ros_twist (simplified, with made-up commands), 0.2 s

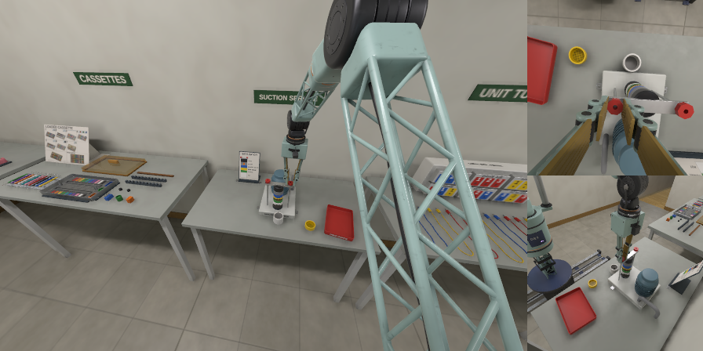R 858 202 246, 0 0 -100, 7 100 0, 27. Camera 67 224 834, 80 13 -58, 16 -99 0

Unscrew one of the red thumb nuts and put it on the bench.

twist: {linear: {x: 0.000, y: 0.000, z: 0.000}, angular: {x: 0.00, y: 0.00, z: 0.39}}
gripper: {position: 0.038}
